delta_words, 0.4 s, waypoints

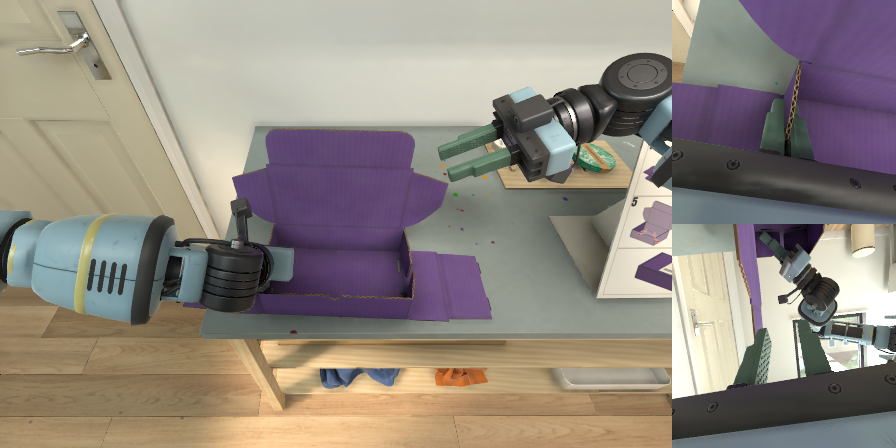R 156 283 348, -92 39 -9, 15 11 -98, 29. L -115 504 357, 7 72 69, 99 0 -10, 2. Base. Head 0 50. Camera 527, 0 76 65, 100 0 0

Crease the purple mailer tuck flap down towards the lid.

R left 14 up 9 away 36 tipnear 9 cw 11 tipleft 11 L left 1 down 3 near 1 tipaway 0 open 1 B500500500
